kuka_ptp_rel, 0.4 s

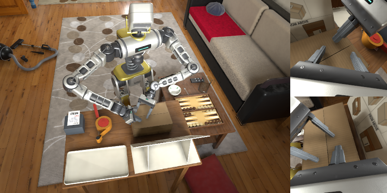R joints 73 69 -104 113 -78 29 136, 399 -180 120, 23 63 -74, 94 -34 1, 0. L joints 65 14 -102 108 22 -48 56, 363 -143 120, 37 -65 -67, -87 -49 0, 80. Torso joints 444. Base. Camera 1025 -552 1215, -54 35 -76, 50 87 4

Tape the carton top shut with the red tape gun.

R: PTP_REL {A1 -3.44, A2 13.47, A3 4.27, A4 3.87, A5 16.19, A6 -1.63, A7 -13.51}
R: GRIP(22.0)
L: PTP_REL {A1 0.02, A2 0.04, A3 0.01, A4 0.11, A5 -0.02, A6 -0.06, A7 0.03}
